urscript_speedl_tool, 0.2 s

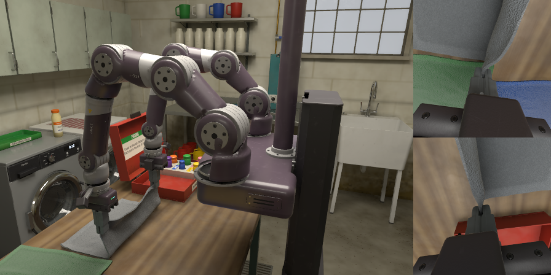R -194 513 1060, 1 100 0, -95 1 30, 5. L -304 522 777, 2 100 -1, 95 -2 -30, 3. Base. Camera 623, 0 29 96, 100 -1 0

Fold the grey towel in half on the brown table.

speedl(in_tool([0.000, 0.235, 0.001, 0.00, 0.00, 0.00]), a=5) # right
rq_move(251) # right
speedl(in_tool([-0.002, -0.233, 0.011, 0.00, 0.00, 0.00]), a=5) # left
rq_move(255) # left
set_base([0.000, 0.000, 0.00])
